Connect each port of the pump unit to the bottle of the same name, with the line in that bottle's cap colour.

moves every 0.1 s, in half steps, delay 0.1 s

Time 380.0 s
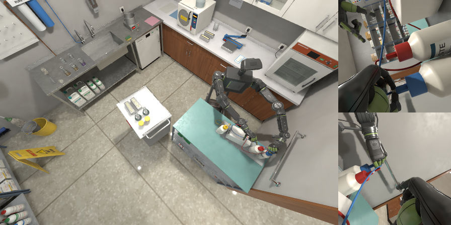C566 R703818313509572431568445452071t515488623i516605624m506543574r490540566l479539560e637789420 L759827283497534406599511501000t517464606i519446608m507455563r490457556l478458551e780795400

L508490495500474500500t501494497i501505497
L506492495500474500500t501493497i501506497
L504492496498474500500t501492496i501507496
L500492500498474500500t501491496
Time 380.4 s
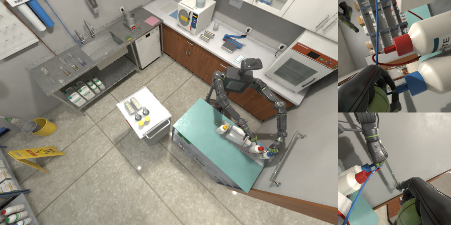C566 R703818313509572431568445452071t515488623i516605624m506543574r490540566l479539560e637789420 L762827281515535407597511520000t518464606i519446608m507455563r490457556l478458551e785793403

L498494504500474500500t501491495i502509495
L496494504500474500500
L494494503500474500500
L496496504500472500500
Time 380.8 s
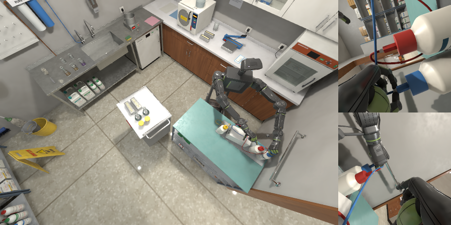C566 R703818313509572431568445452071t515488623i516605624m506543574r490540566l479539560e637789420 L762827281533534412591511539000t519463606i523446609m507455563r489457556l478458551e787794404

L496496502500472500500
L496496502500474500500e481526490
L496496502500472500500
L498496502500472500500
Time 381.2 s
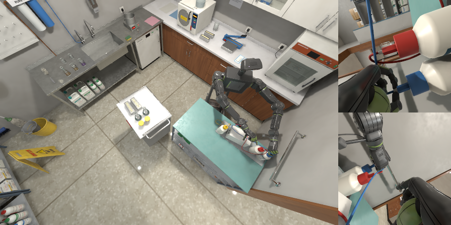C566 R703818313509572431568445452071t515488623i516605624m506543574r490540566l479539560e637789420 L762827281550535421582512557000t519463606i524446609m507455563r489457556l478458551e786799403

L496496502500474500500
L498496504500480498500
L498500504500490498500
L500502504
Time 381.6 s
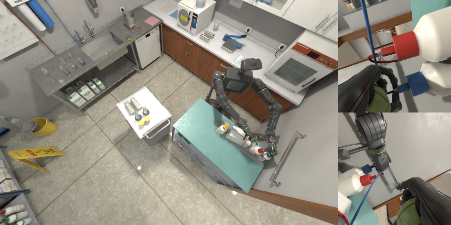C566 R703818313509572431568445452071t515488623i516605624m506543574r490540566l479539560e637789420 L763827281563534430571511570000t519463606i524446609m507455563r489457556l478458551e781802400

L500504504
L500506504
L498508504
hold
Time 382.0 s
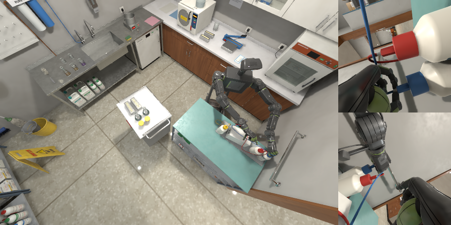C566 R703818314509572431568445452071t515488623i516605624m506543574r490540566l479539560e637789420 L763827281563534430571512570000t519463606i524446608m507455563r489457556l478458551e780802400

hold
L500508504
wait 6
Lt500493496i497507495
Lt499500499i496500497m500501504r500500503l500501501
Lt499509500i496490499m500501506r501503505l501501504
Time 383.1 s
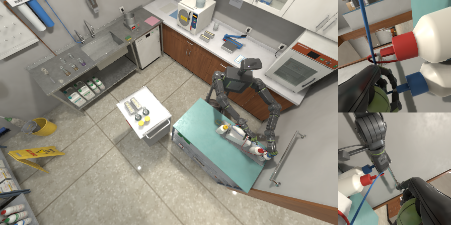C566 R703818314509572431568445452071t515488623i516605624m506543574r490540566l479539560e637789420 L763828281563534430571512570000t518463606i521446608m507455563r489457556l478458551e780803400

Lt499510500i497486500m500502508r501502508l501502505
Lt499511501i498486500m500501509r500502507
Li497490500m500500506r500500506
Lr500500504l500500502
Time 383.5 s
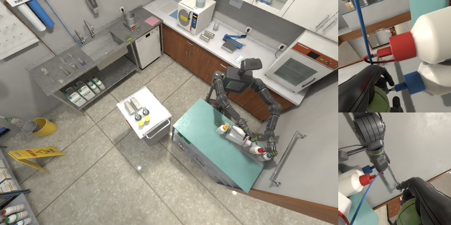C566 R703818314509572431568445452071t515488623i516605624m506543574r490540566l479539560e637789420 L763829281563534431571511570015t517474606i517430608m507457573r490460565l479460556e780803400

hold
Lm499499500l500500502
Li499501500
L498494502500502500500r499500500l500501502
L498492504i500502500
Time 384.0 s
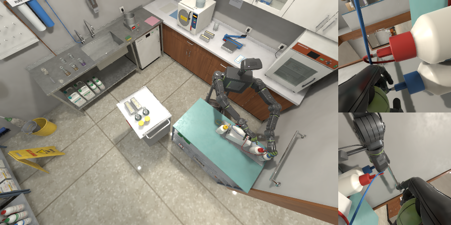C566 R703818314509572431568445452071t515488623i516605624m506543574r490540566l479539560e637789420 L763829281563534430571511570020t517476606i516427608m506456575r490460568l478460558e780803400

L500492504500506500500i500503499m501500500r500500499
L498492504500510500500
L498494504500512500500i500502500m501501500
L498496504500516500500r500500499
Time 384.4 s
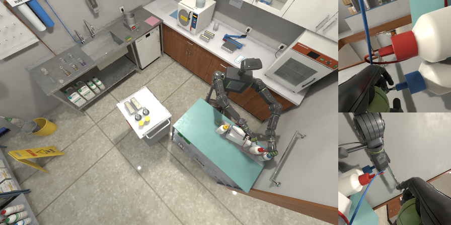C566 R703818314509572431568445452071t515488623i516605624m506543574r490540566l479539560e637789420 L763828281560534427574511566018t517476606i517430607m506456575r490460567l478461560e782802401

L500496504500518500500i499501500
L500496504498518500500m500500499r500499499
L498496504498518500500
L500498504500518498500m499500500
